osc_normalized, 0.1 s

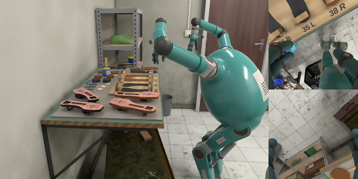R 372 -279 192, 0 0 -100, 0 100 0, 126, tips 0 -75 146, 12 74 147, -12 74 147. L 369 265 194, -1 0 -100, 1 -100 0, 71, tips 0 45 145, 12 -43 147, -12 -43 147. Base. Camera -351 1449 466, 59 -74 -33, -79 -62 -1

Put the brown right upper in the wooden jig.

[0.000, 0.000, 0.000, 0.000, 0.000, 0.000, -1.00, 0.000, 0.000, 0.000, 0.000, 0.000, 0.000, 0.000, 0.000, 0.000, -0.010, 0.035, -0.007, 0.000, 0.000, 0.000, -0.13, 0.000, 0.000, 0.000, 0.000, 0.000, 0.000, 0.000, 0.000, 0.000, 0.000, 0.000, 0.000]
